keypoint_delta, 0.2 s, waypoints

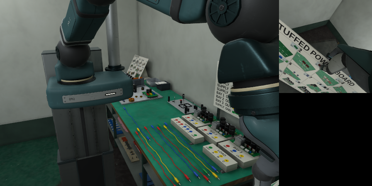R 144 222 181, -15 96 24, 51 28 -81, 0, tips 15 37 124, 23 49 125, 5 51 124. Base. Camera 1527, -1 33 94, 100 3 0

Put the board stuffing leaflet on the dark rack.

R500500500498499504503501497t499498500i499502500m499502500 B500500500
